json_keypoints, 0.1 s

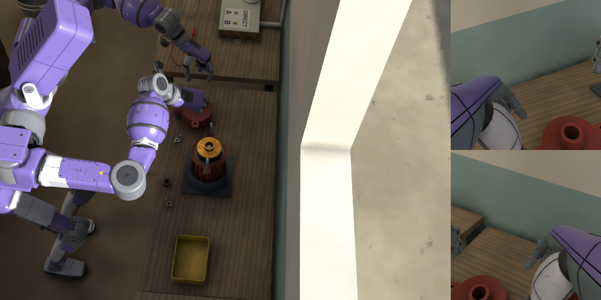R 541 154 927, 4 34 -94, 100 -1 3, 32, tips 15 15 124, 15 79 125, 6 43 74, -10 40 66. L 541 294 889, 4 -35 -94, -100 0 -4, 32, tips 15 -14 124, 15 -80 125, 6 -44 74, -10 -40 66. Base. Camera 660 -949 2404, -1 54 -84, 100 7 4
{"right": {"points": [536.7, 113.9, 1039.8, 515.2, 154.8, 926.1, 566.9, 154.2, 927.8], "thumb": [15.3, 14.5, 124.5], "index": [15.5, 79.1, 125.0], "middle": [6.0, 43.3, 74.4], "ring": [-9.8, 40.1, 65.8]}, "left": {"points": [537.0, 335.5, 1001.8, 515.1, 293.9, 888.4, 567.3, 294.1, 890.3], "thumb": [15.1, -14.3, 124.4], "index": [14.8, -79.5, 125.0], "middle": [6.1, -43.5, 74.3], "ring": [-10.2, -40.3, 66.2]}, "base": [0.0, 0.0, 0.000]}

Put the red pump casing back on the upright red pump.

{"right": {"points": [536.3, 114.6, 995.7, 514.7, 155.8, 882.0, 566.6, 155.2, 883.9], "thumb": [15.3, 14.3, 124.5], "index": [15.5, 79.3, 125.1], "middle": [5.7, 43.4, 74.1], "ring": [-9.8, 40.1, 65.9]}, "left": {"points": [536.9, 335.4, 973.9, 515.0, 293.9, 860.3, 567.4, 294.2, 862.3], "thumb": [14.6, -14.6, 124.2], "middle": [6.1, -43.0, 74.0], "ring": [-10.2, -40.3, 66.3]}, "base": [-0.1, 0.1, 0.000]}
